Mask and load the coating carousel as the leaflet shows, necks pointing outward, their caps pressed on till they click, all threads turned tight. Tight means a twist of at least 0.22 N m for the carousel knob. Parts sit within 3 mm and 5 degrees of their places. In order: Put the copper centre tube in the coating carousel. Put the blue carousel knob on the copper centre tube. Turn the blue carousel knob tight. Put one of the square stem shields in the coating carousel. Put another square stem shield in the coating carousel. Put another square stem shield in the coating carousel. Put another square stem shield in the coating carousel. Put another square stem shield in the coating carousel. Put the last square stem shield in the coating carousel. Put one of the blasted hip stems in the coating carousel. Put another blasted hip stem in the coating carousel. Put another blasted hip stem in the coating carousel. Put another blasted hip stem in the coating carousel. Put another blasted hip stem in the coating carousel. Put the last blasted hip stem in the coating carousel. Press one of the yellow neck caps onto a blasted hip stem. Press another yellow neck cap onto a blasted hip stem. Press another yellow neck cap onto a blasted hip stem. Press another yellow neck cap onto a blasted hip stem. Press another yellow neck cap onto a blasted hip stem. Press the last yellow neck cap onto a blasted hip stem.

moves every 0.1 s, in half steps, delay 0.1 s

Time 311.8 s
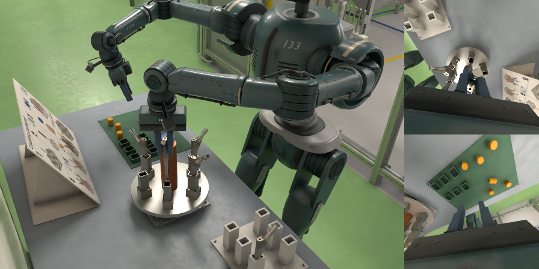C535 R442683564529596506481500598032e469620621 L481664459500600501400500498015e551606433

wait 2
L500512500498500500500
L502526500
L502540500498500500500
L500546500
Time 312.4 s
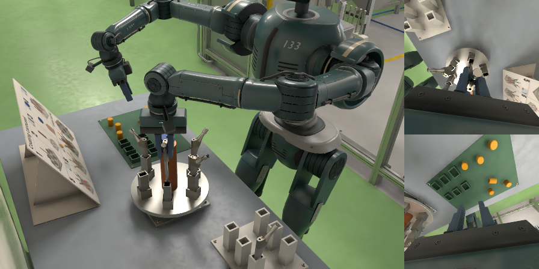C535 R442683564529595506481500598032e469620621 L481667459500600500400500498015e550608432

L498554500
L500556500e492520502
L500554500
L500550500
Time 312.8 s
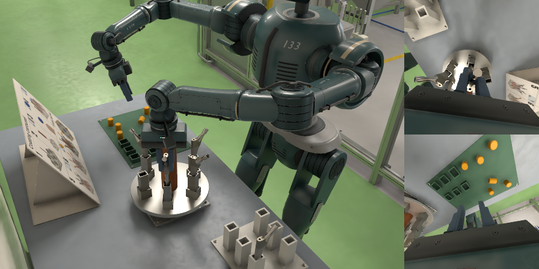C535 R442683564529595506481500598032e469620621 L481679459500600499400500498015e549613432

L500538500
L500522500
L500510500
hold
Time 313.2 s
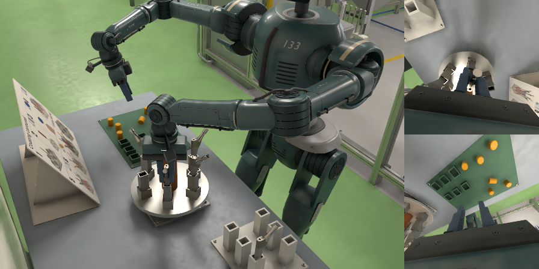C535 R442683564529595506481500598032e469620621 L481687459500600499400500498015e549617432

hold
L500504500500500500515
hold
L500502500
